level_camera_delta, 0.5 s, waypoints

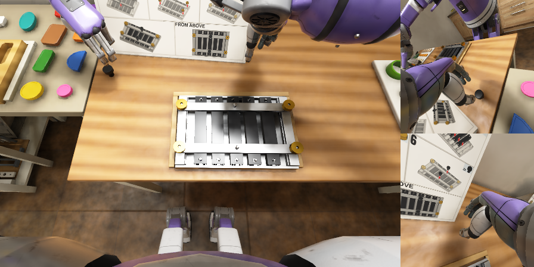R 137 357 370, 0 100 0, 53 0 85, 38, tips 15 20 125, 24 73 125, 6 74 126, -10 40 66. L -252 355 354, 0 100 0, -76 0 65, 38, tips 15 -21 124, 24 -73 125, 6 -73 125, -10 -40 66. Base. Head 0 69. Camera 434, 0 93 36, 100 0 0

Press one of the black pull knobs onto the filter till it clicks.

R500500500500500500499t500500500i500501500m500500500r500500500 L491517499500492500501t500500500i500500500m500500500r500500500 B500500500
